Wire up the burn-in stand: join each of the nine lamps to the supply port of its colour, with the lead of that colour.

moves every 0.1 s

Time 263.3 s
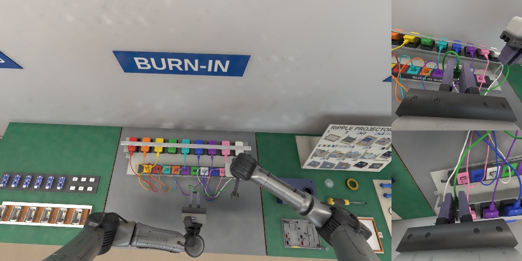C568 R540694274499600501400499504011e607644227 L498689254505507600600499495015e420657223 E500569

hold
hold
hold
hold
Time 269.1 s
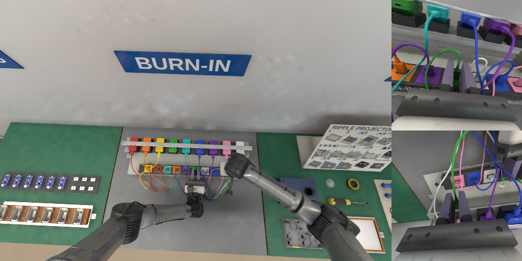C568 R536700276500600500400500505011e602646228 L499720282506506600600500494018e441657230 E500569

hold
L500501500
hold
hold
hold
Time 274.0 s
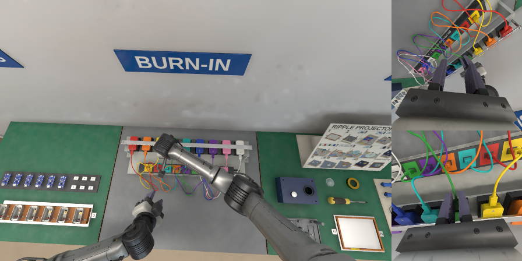C569 R470703294502600499400502505011e537646251 L458680248503580560444451567038e380638194 E500569

hold
R500500507
R500500503
R500500501e504500501
R500500498
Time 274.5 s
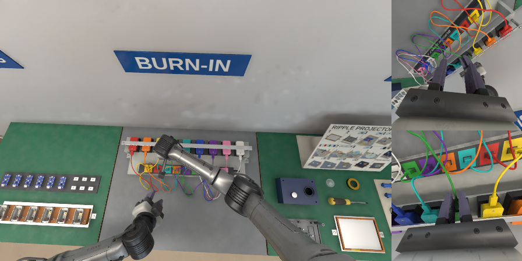C568 R470703294502600500400502505011e538647251 L458679249503579561444451567038e380638194 E500569

hold
hold
hold
R500500499499500500511
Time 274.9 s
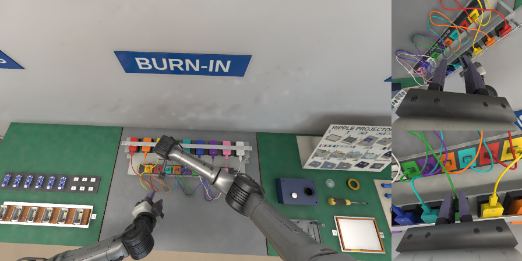C568 R470704294501600501400501505011e538647251 L458680249503579561444451567038e380638194 E500569

hold
hold
hold
hold
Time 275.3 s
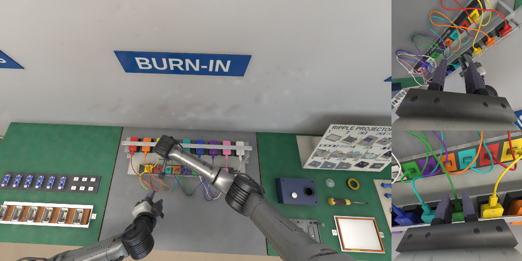C568 R470704294501600500400501505022e538647251 L458680249503579561444451567038e380638194 E500569

hold
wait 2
R500491498 L499501500497488493500e504503497
R500482493 L499501499494476486500
R501476483501500500500 L500500499492470482500
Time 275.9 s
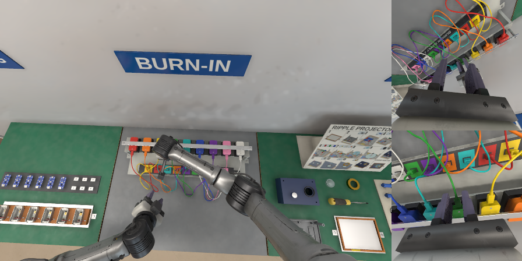C568 R470700293501600500400501505022e539647251 L458680249501582558430459558038e382639192 E500569

R504476473501500500518 L500500498492470481500
R514480469503500500500 L500501498492470481500
R525485471504500499500 L500501498492470482500
R536491474506500499500 L501501499493473484500e512505486
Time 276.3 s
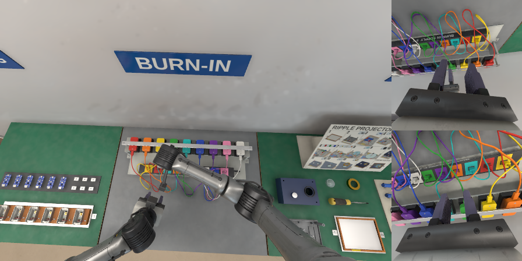C568 R475691281501600504400501505032e548652244 L458680248501588548404487525038e387642185 E500569

R541493476507500500500 L501501499495478487500
R543494477507500500500 L500500500497487492500
R543494477507500499500
R542494478507500499500e546500482
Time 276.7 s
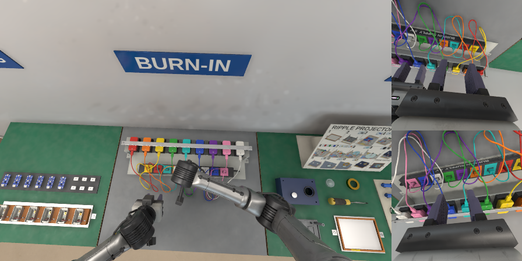C568 R492688272502599514400501505040e567655236 L458680248503590543400501505038e390642182 E500569

R542494477507500500500e547497482
R542494477507500500500
R542493477507500499500
R541493478507500499500
